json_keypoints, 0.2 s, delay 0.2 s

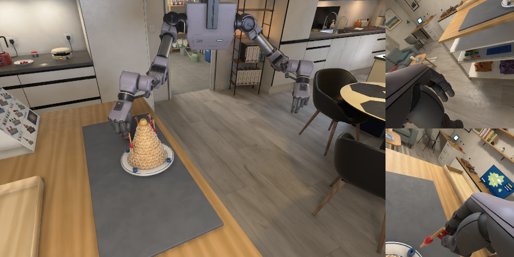R 687 -452 1068, 4 0 -100, 91 -41 4, 0, tips 15 40 124, 21 51 125, 5 50 125, -12 42 56, -28 40 51. L 470 399 1035, 0 0 -100, -91 42 0, 42, tips 15 -19 124, 23 -76 125, 5 -75 125, -11 -40 66, -27 -38 59. Base. Camera 1496 -276 1583, -84 10 -53, 12 99 1
{"right": {"points": [681.9, -451.9, 1187.9, 677.7, -447.5, 1067.7, 695.9, -455.7, 1068.4], "thumb": [15.1, 39.7, 123.9], "index": [20.8, 51.3, 125.2], "middle": [5.0, 50.5, 125.0], "ring": [-11.7, 42.4, 55.8], "little": [-27.7, 40.0, 51.4]}, "left": {"points": [469.9, 399.2, 1154.7, 441.6, 412.2, 1034.7, 497.8, 385.9, 1034.7], "thumb": [14.9, -18.5, 124.2], "index": [23.1, -75.7, 125.1], "middle": [5.0, -75.3, 125.1], "ring": [-11.3, -40.4, 65.8], "little": [-27.1, -37.7, 59.1]}, "base": [0.0, 0.0, 0.000]}

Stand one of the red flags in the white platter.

{"right": {"points": [689.1, -450.5, 1123.1, 685.3, -448.2, 1002.8, 704.0, -455.4, 1003.7], "thumb": [16.2, 50.5, 120.1], "index": [19.9, 45.3, 122.8], "middle": [5.0, 46.5, 122.5], "ring": [-11.6, 42.5, 55.7], "little": [-27.5, 40.0, 51.3]}, "left": {"points": [469.7, 399.4, 1154.7, 441.5, 412.4, 1034.8, 497.5, 386.2, 1034.7], "thumb": [15.0, -18.4, 124.2], "index": [23.5, -75.7, 125.1], "middle": [5.0, -74.5, 125.1], "ring": [-11.4, -40.4, 65.9], "little": [-27.3, -37.5, 58.4]}, "base": [0.0, -0.1, 0.000]}
